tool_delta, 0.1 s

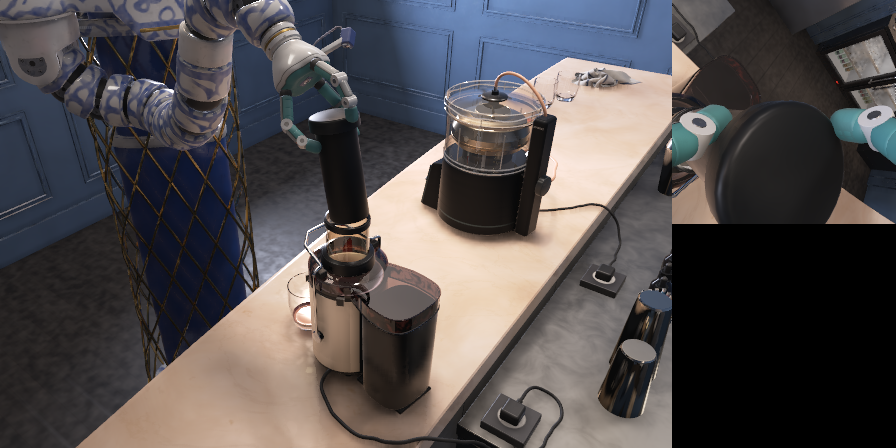R -4 355 808, 52 62 -59, -44 -39 -81, 67, tips 0 -43 146, 34 20 146, -37 20 146. Camera 802, -1 54 84, 100 2 0

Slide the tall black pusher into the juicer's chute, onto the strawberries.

R495497500500499500485t500513497i487492497m517487495
